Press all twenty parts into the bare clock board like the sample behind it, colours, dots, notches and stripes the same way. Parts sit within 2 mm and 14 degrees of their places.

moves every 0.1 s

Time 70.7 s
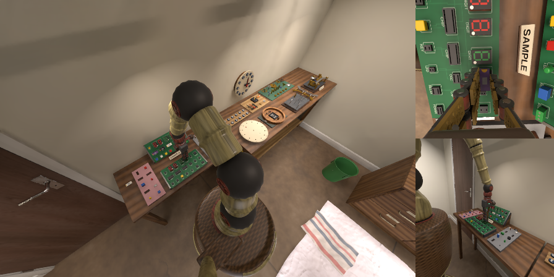C554 R457719368501600501438500578016e490561324

R472499453
R472499453
R473499453
R473499455
R476501459499501501500
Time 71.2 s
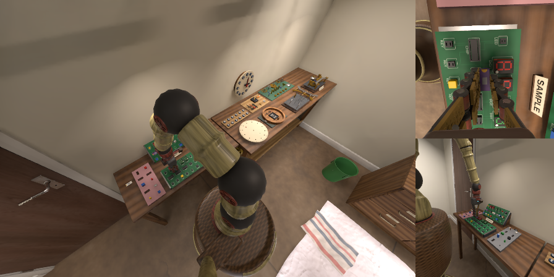C554 R442719344501600501438500579016e482559311

R480503465
R487506477
R493507488
R497505496
hold
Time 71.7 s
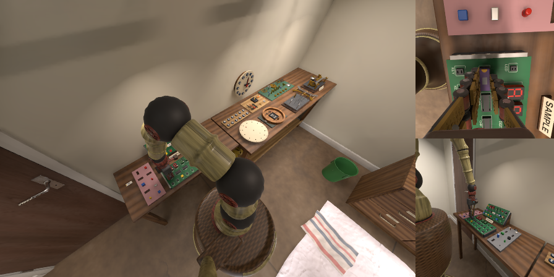C554 R437723336500600500439500579016e477561307

hold
hold
hold
hold
R502499501
hold
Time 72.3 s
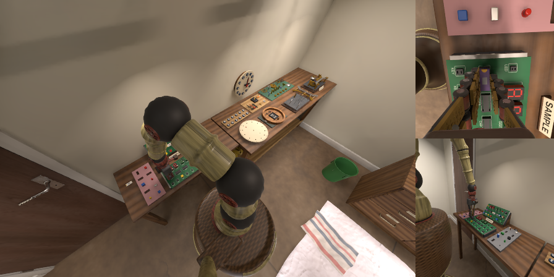C554 R437723336500600500439500579016e477561307

R502498501
hold
hold
hold
R502500500
R502501500
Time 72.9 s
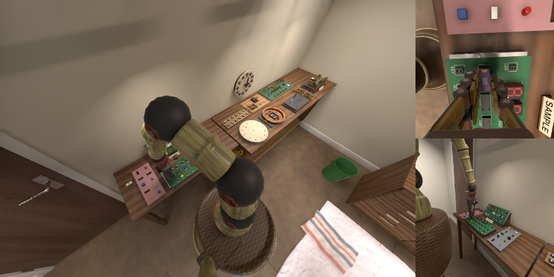C554 R437723336500600500439500579016e477561307

R502502500
R501503500
R501505500
R501508500
R501511500
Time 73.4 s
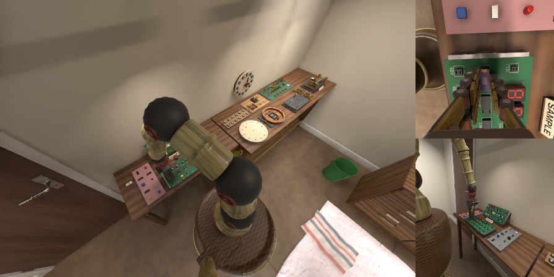C554 R437725336500600500439500579016e475562309

R501513500
R501511500
R501510500
R501507500
R501503500
